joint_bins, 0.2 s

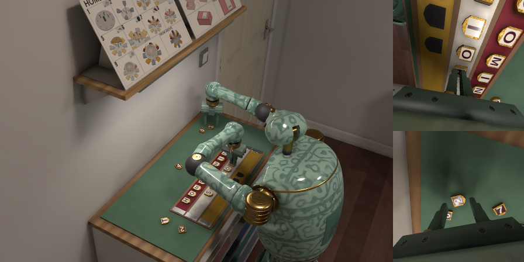R joints 97 26 -62 45 113 -127 -62, 681 -312 47, 0 0 -100, -85 -52 0, 51. L joints 106 -3 -90 93 120 -98 42, 422 -122 38, 2 -14 -99, 99 10 0, 8. Torso joints 208. Base. Camera -316 1269 1407, 45 -65 -61, -81 -59 3

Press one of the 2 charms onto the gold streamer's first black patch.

128 128 128 128 128 128 128 119 128 128 128 128 128 128 128 20 128 128 128 128
